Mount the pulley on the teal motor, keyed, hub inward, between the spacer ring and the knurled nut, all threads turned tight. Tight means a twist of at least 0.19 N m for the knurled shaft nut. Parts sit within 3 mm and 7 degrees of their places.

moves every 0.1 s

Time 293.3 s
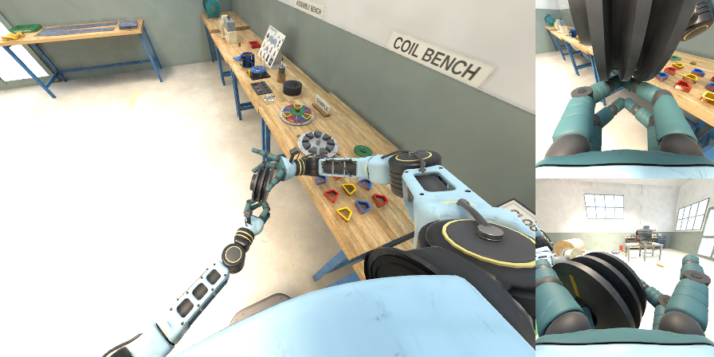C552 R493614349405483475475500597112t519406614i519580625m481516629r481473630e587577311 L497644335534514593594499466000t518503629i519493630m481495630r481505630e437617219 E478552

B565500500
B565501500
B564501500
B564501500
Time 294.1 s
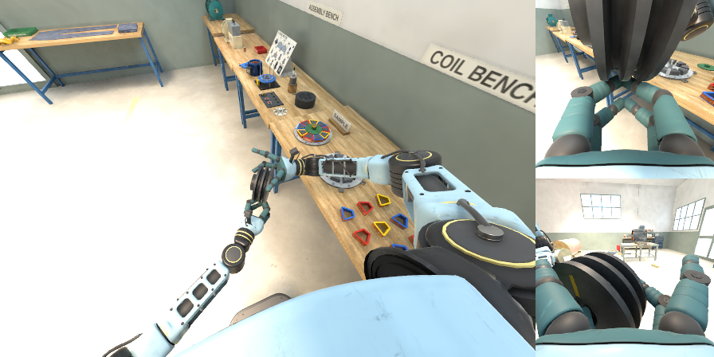C552 R493614349405483475475500597112t519406614i519580625m481516629r481473630e586577311 L497644335534514593594499466000t518503629i519493630m481495630r481505630e437617219 E478552

B561500500
B560501500
B559501500
B558501500
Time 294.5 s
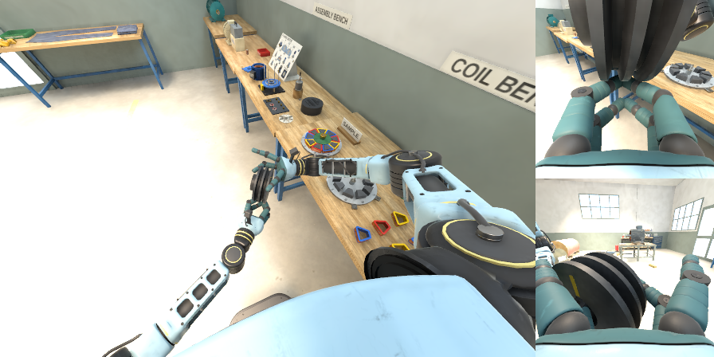C552 R493614349405483475475500597112t519406614i519580625m481516629r481473630e586577311 L497644335534514593594499466000t518503629i519493630m481495630r481505630e437617219 E478552

B557500500
B556500500
B555500500
B554501500
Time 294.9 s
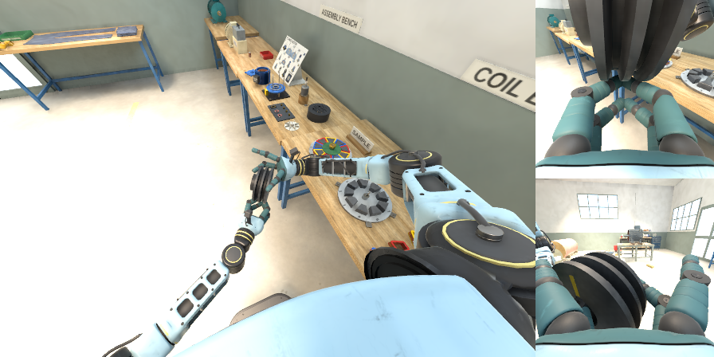C552 R493614349405483475475500597112t519406614i519580625m481516629r481473630e586577311 L497644335534514593594499466000t518503629i519493630m481495630r481505630e437617219 E478552

B552501500
B551500500
B549500500
B547500500
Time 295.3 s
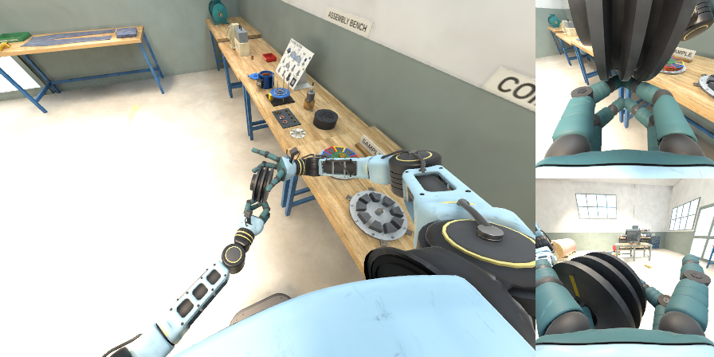C552 R493614349405483475475500597112t519406614i519580625m481516629r481473630e586577312 L497644335534514593594499466000t518503629i519493630m481495630r481505630e437617220 E478552

B545500500
B544500500
B543501500
B541501501
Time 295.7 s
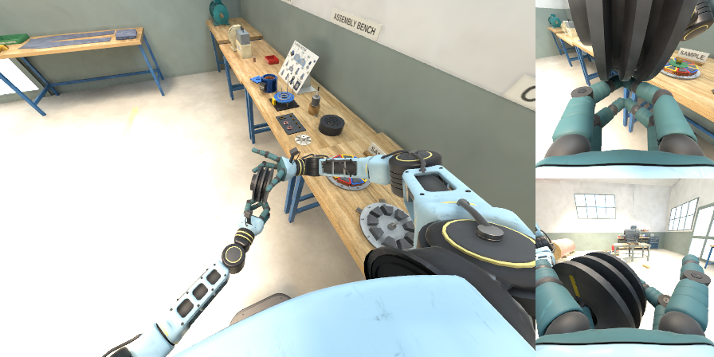C552 R493614349405483475475500597112t519406614i519580625m481516629r481473630e586577312 L497644335534514593594499466000t518503629i519493630m481495630r481505630e436617220 E478552

B538500501
B536500500
B534500500
B532500500
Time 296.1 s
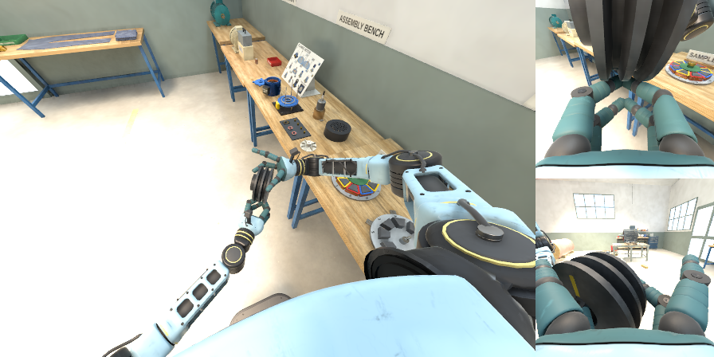C552 R494614349405483475475500597112t519406614i519580625m481516629r481473630e586577312 L497644335534514593594499466000t518503629i519493630m481495630r481505630e436617220 E478552

B530500500
B528500500
B525501500
B523500500
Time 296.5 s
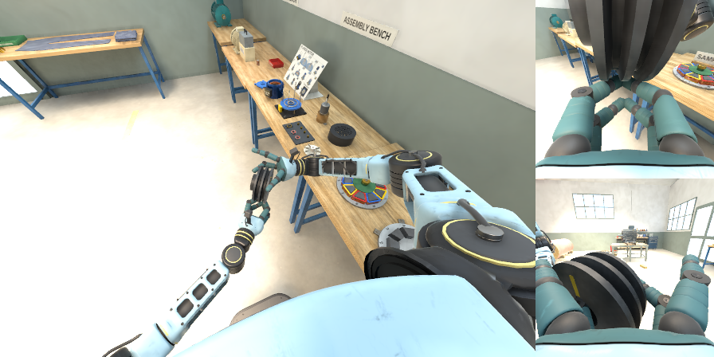C552 R493615348405483475475500597112t519406614i519580625m481516629r481473630e586577312 L497644335534514593594499466000t518503629i519493630m481495630r481505630e436617220 E478552

B521500500
B519500500
B516501500
B514500500
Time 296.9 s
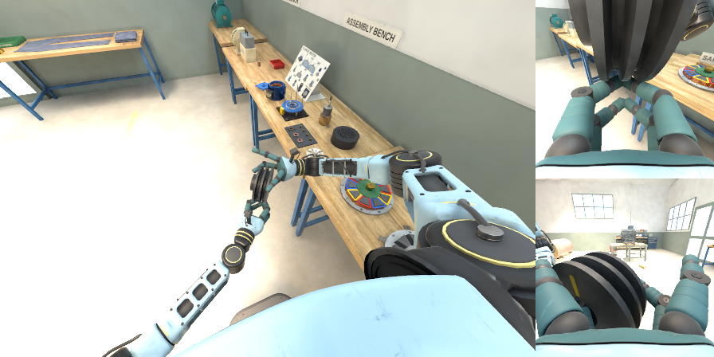C552 R493615349405483475475500597112t519406614i519580625m481516629r481473630e586577313 L497644335534514593594499466000t518503629i519493630m481495630r481505630e436617221 E478552

B512500500
B509500500
B506500500
B504500500
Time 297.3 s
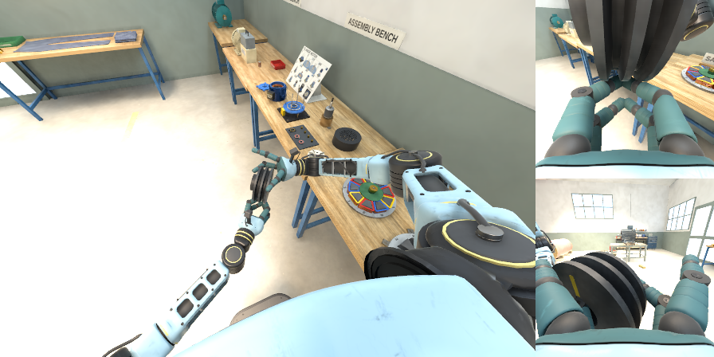C552 R494614348405483475475500597112t519406614i519580625m481516629r481473630e586577313 L497644335534514593594499466000t518503629i519493630m481495630r481505630e436617221 E478552

hold
B502500500
B503500500
B505500500
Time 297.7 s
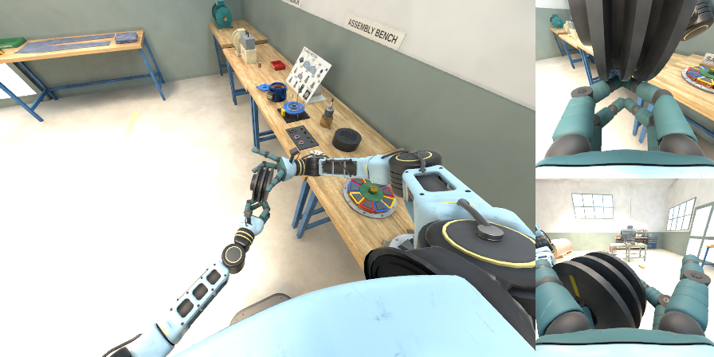C552 R493614349405483475475500597112t519406614i519580625m481516629r481473630e585577314 L497644335534514593594499466000t518503629i519493630m481495630r481505630e435617222 E478552

B508500500
B511500500
B513500500
B515501500
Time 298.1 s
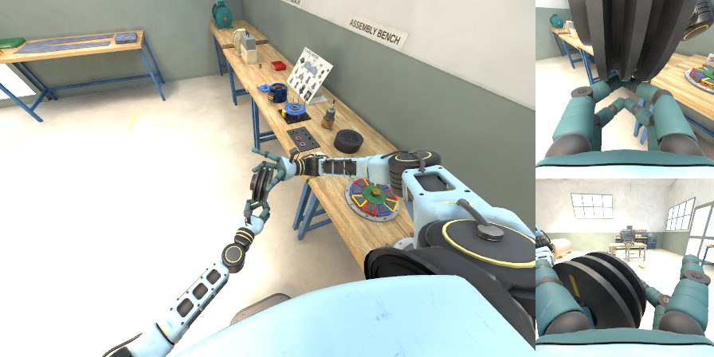C552 R493615349405483475475500597112t519406614i519580625m481516629r481473630e585577314 L497644335534514593594499466000t518503629i519493630m481495630r481505630e436617222 E478552

B517501500
B519500500
B522500500
B524501500
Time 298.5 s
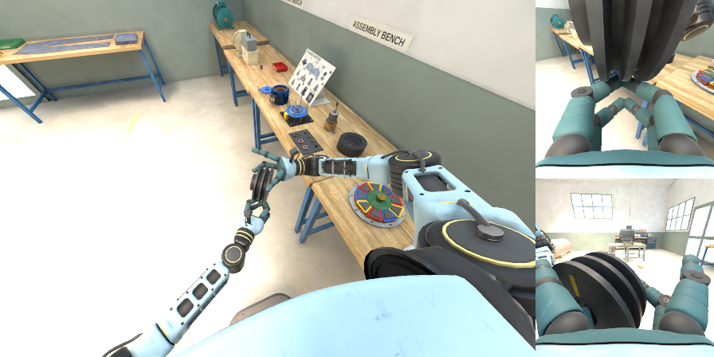C552 R493614349405483475475500597112t519406614i519580625m481516629r481473630e585577314 L497644335534514593594499466000t518503629i519493630m481495630r481505630e436617222 E478552

B526501500
B528500501
B531500501
B533501500
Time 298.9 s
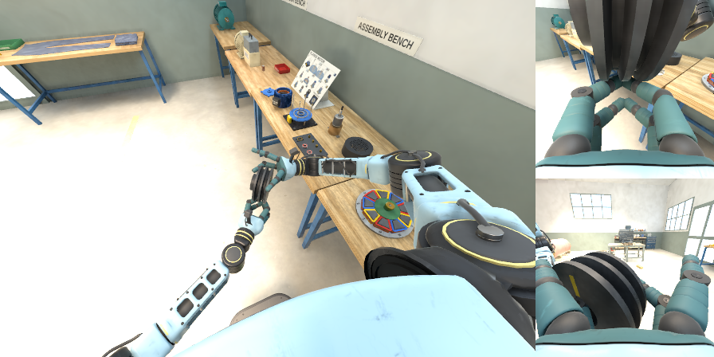C552 R493614349405483475475500597112t519406614i519580625m481516629r481473630e586577313 L497644335534514593594499466000t518503629i519493630m481495630r481505630e436617221 E478552

B535501500
B537501500
B539501500
B541501500
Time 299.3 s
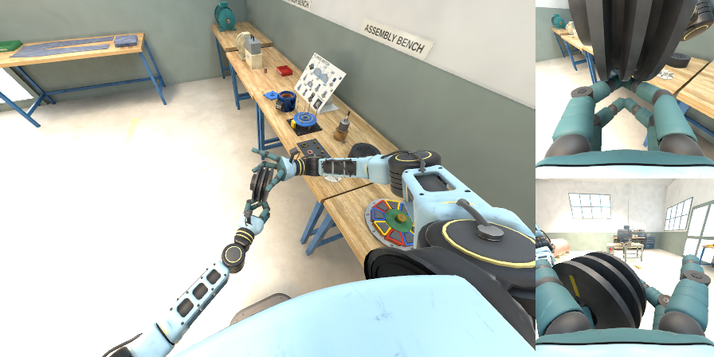C552 R493614349405483475475500597112t519406614i519580625m481516629r481473630e586577312 L497644335534514593594499466000t518503629i519493630m481495630r481505630e436617221 E478552

B543501500
B544501501
B546501501
B548501500
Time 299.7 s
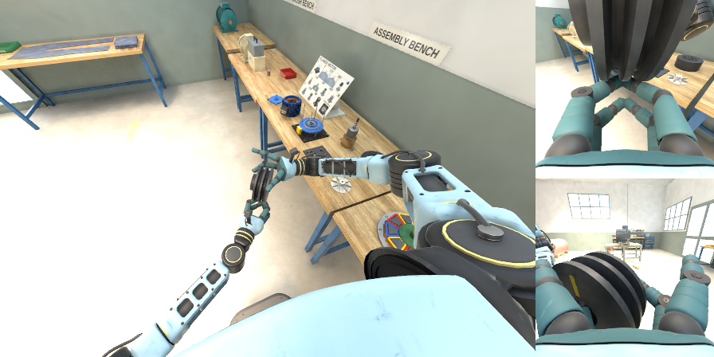C552 R493614349405483475475500597112t519406614i519580625m481516629r481473630e586577312 L497644335534514593594499466000t518503629i519493630m481495630r481505630e436617220 E478552

B549501500
B551501500
B552501501
B554501500
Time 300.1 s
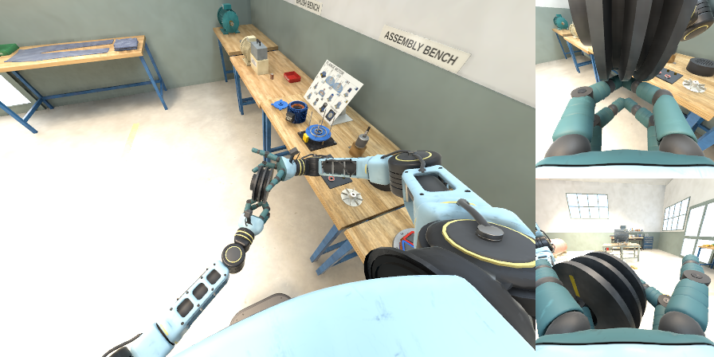C552 R493614349405483475475500597112t519406614i519580625m481516629r481473630e586577312 L497644335534514593594499466000t518503629i519493630m481495630r481505630e436617220 E478552

B555501500
B556501500
B557501501
B559501501
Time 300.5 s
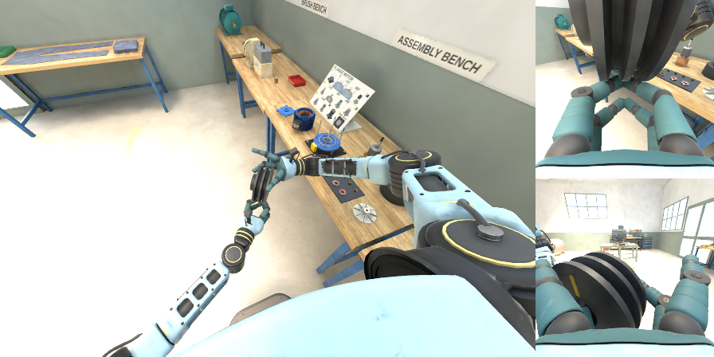C552 R493614349405483475475500597112t519406614i519580625m481516629r481473630e586577311 L497644335534514593594499466000t518503629i519493630m481495630r481505630e437617220 E478552

B560501500
B560501500
B561502500
B562502501
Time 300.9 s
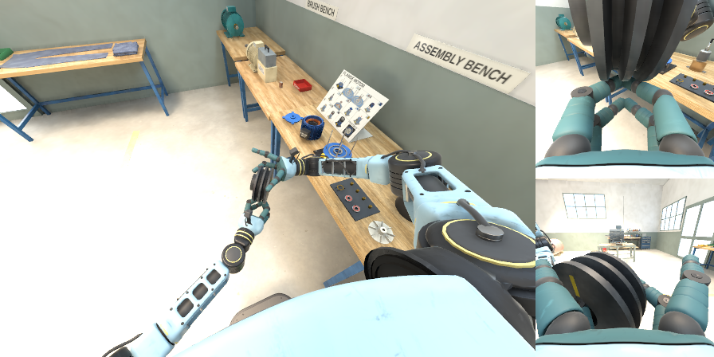C552 R493614349405483475475500597112t519406614i519580625m481516629r481473630e586577311 L497644335534514593594499466000t518503629i519493630m481495630r481505630e437617219 E478552

B563501501
B563501501
B564501500
B564501500
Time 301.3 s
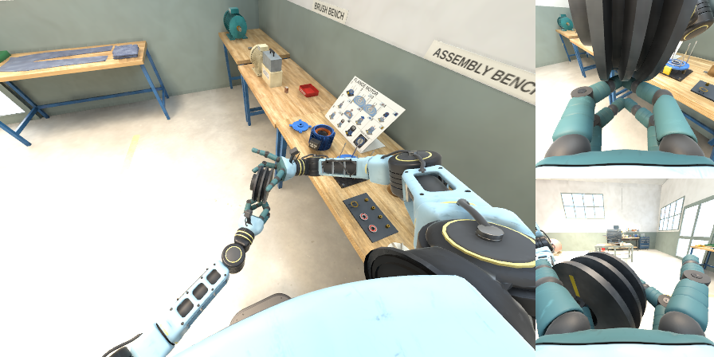C552 R493614349405483475475500597112t519406614i519580625m481516629r481473630e586577311 L497644335534514593594499466000t518503629i519493630m481495630r481505630e437617219 E478552

B565501500
B565502500
B565502500
B564502501
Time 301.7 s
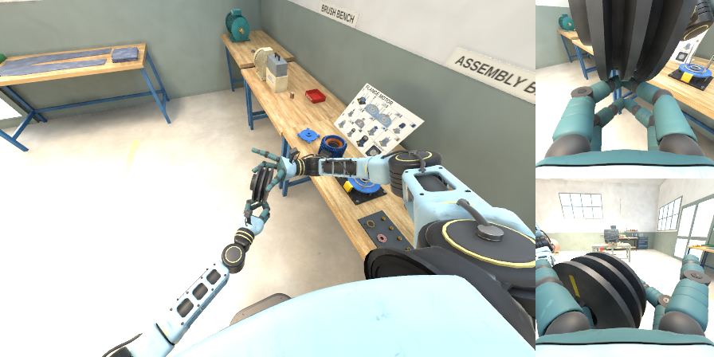C552 R493614349405483475475500597112t519406614i519580625m481516629r481473630e587577311 L497644335534514593594499466000t518503629i519493630m481495630r481505630e437617219 E478552

B564501501
B565501501
B565501500
B564501500
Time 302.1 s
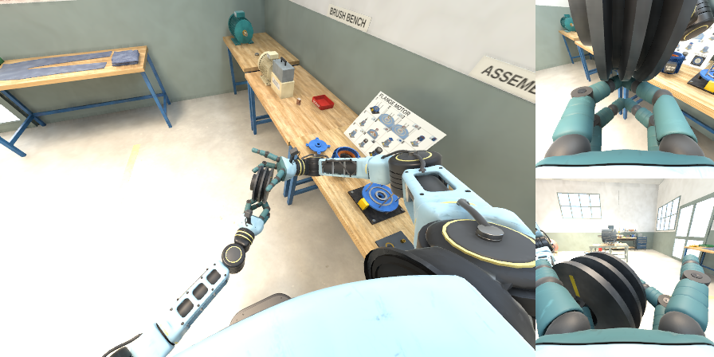C552 R493614349405483475475500597112t519406614i519580625m481516629r481473630e586577311 L497644335534514593594499466000t518503629i519493630m481495630r481505630e437617219 E478552

B563501500
B563502501
B563502500
B562501500
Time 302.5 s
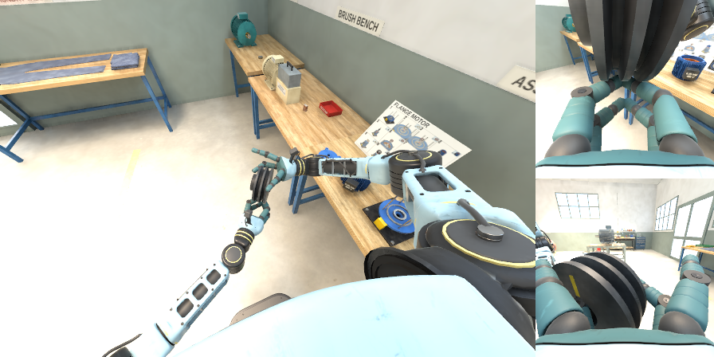C552 R493614349405483475475500597112t519406614i519580625m481516629r481473630e587577311 L497644335534514593594499466000t518503629i519493630m481495630r481505630e437617219 E478552

B561501500
B561501501
B560501501
B558501501
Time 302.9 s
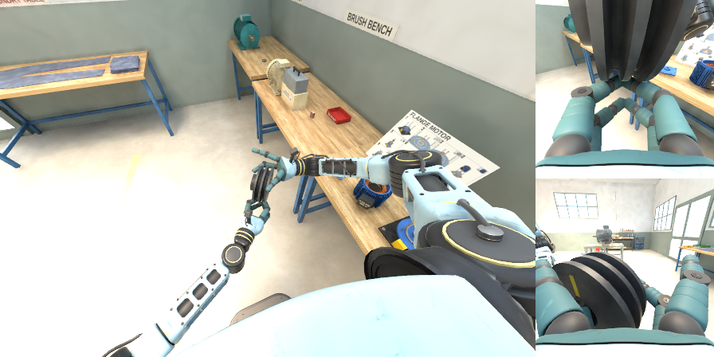C552 R493615349405483475475500597112t519406614i519580625m481516629r481473630e586577311 L497644335534514593594499466000t518503629i519493630m481495630r481505630e437617219 E478552

B557502500
B556502500
B555501500
B554501500
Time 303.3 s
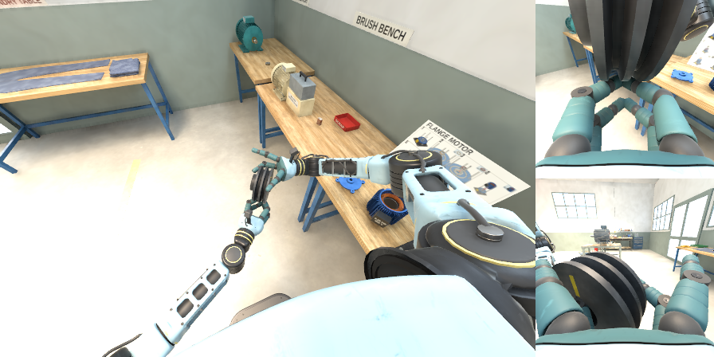C552 R493614349405483475475500597112t519406614i519580625m481516629r481473630e587577311 L497644335534514593594499466000t518502629i519493630m481495630r481505630e437617220 E478552

B553501500
B551501500
B549501501
B547501501
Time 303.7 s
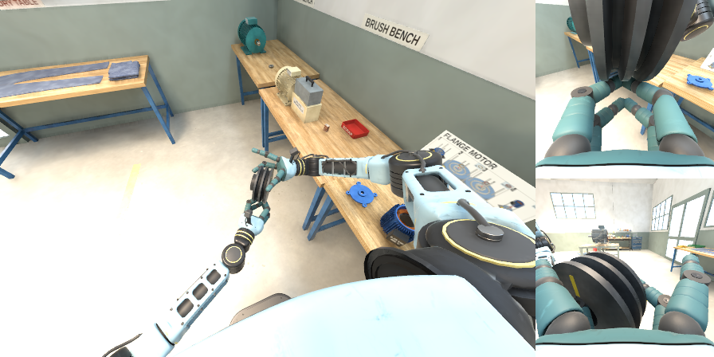C552 R493615349405483475475500597112t519406614i519580625m481516629r481473630e586577311 L497644335534514593594499466000t518502629i519493630m481495630r481505630e436617219 E478552

B546501500
B545501500
B543501500
B540501501
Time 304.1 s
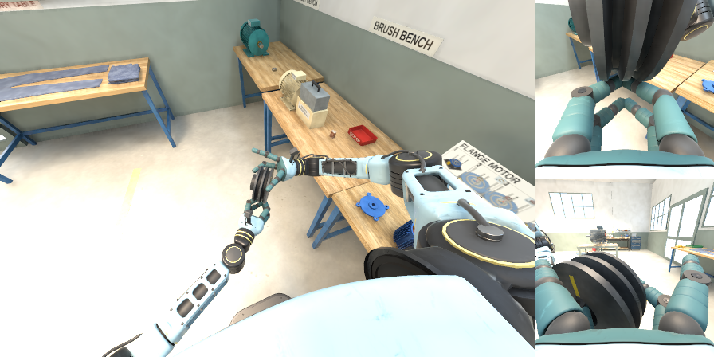C552 R493614349405483475475500597112t519406614i519580625m481516629r481473630e586577312 L497644335534514593594499466000t518503629i519493630m481495630r481505630e436617220 E478552

B538501500
B537501500
B535500500
B533500501
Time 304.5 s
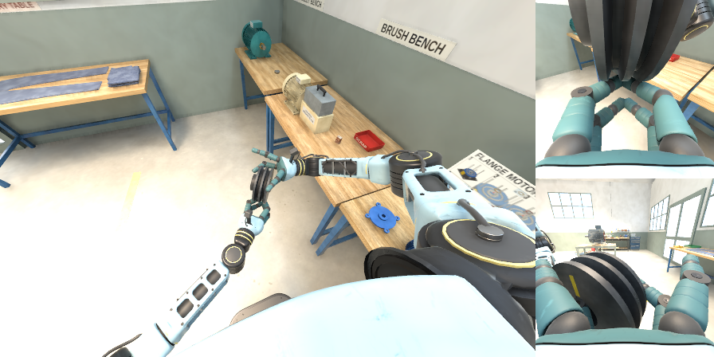C552 R494614349405483475475500597112t519406614i519580625m481516629r481473630e586577312 L497644335534514593594499466000t518503629i519493630m481495630r481505630e436617220 E478552

B531501500
B529501500
B526501500
B524500500
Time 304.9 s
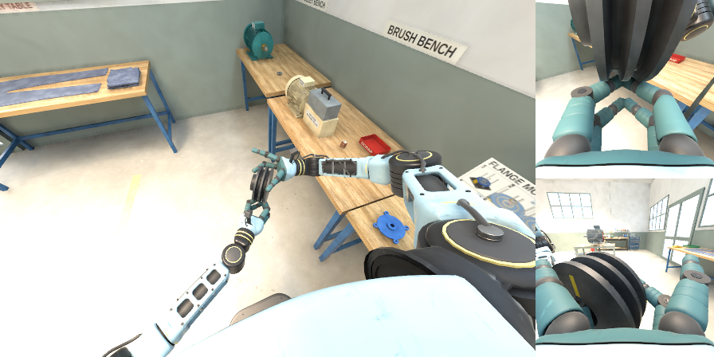C552 R493615348405483475475500597112t519406614i519580625m481516629r481473630e586577312 L497644335534514593594499466000t518502629i519493630m481495630r481505630e436617220 E478552

B522500500
B520500500
B517501500
B515501500
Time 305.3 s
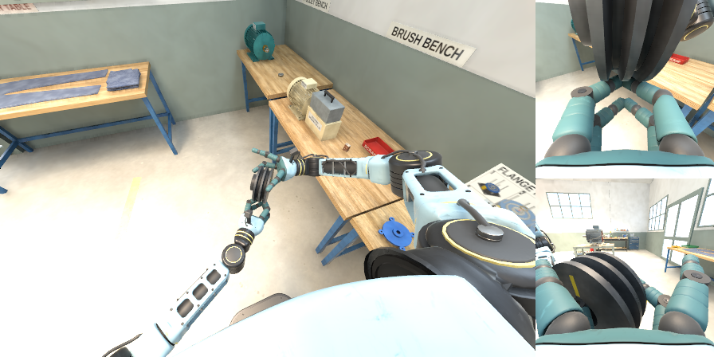C552 R493615349405483475475500597112t519406614i519580625m481516629r481473630e586577313 L497644335534514593594499466000t518503629i519493630m481495630r481505630e436617221 E478552

B512500500
B510500500
B508500500
B506500500
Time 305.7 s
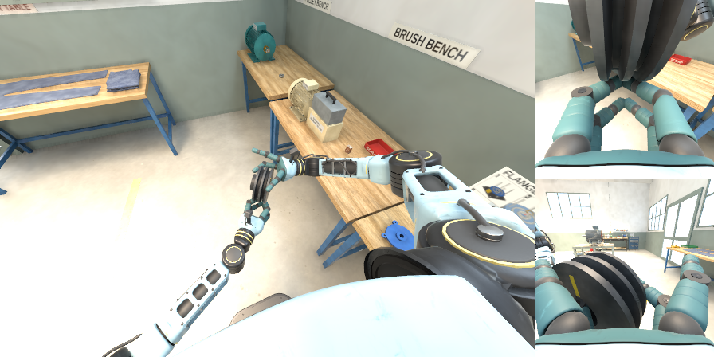C552 R493614349405483475475500597112t519406614i519580625m481516629r481473630e585577314 L497644335534514593594499466000t518502629i519493630m481495630r481505630e436617222 E478552

hold
hold
hold
R499492495498500504500 L499495496
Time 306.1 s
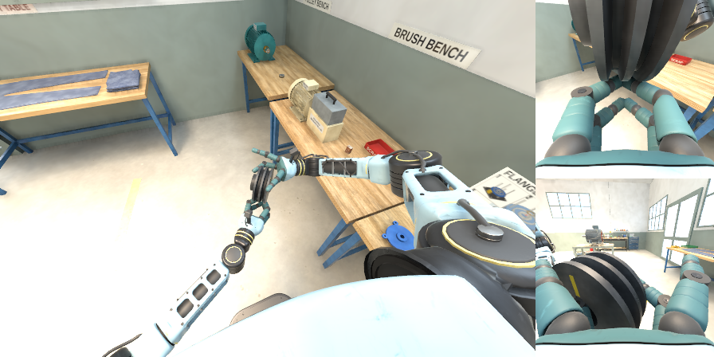C552 R493614349405483475475500597112t519406614i519580625m481516629r481473630e585577314 L497644335534514593594499466000t518503629i519493630m481495630r481505630e435617222 E478552

B501500500
B504500500
L500498498 B507500500
B510500500
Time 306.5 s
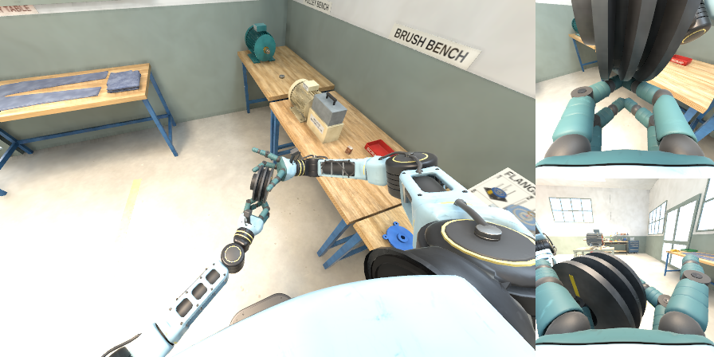C552 R494614349405479475475499597112t519406614i519580625m481516629r481473630e584578314 L496644335534514593594499466000t518502629i519493630m481495630r481505630e435617222 E478552

L500498498 B513499499
B516499499
B519499499
B521500499
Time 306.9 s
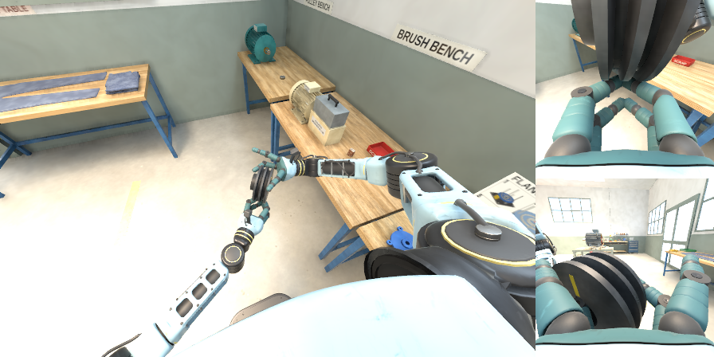C552 R494614349405479475475499597112t519406614i519580625m481516629r481473630e584578313 L496644335534514593594499466000t518502629i519493630m481495630r481505630e435617221 E478552

B524499499
B527499499
B530499499
Rm500499500 B532499499
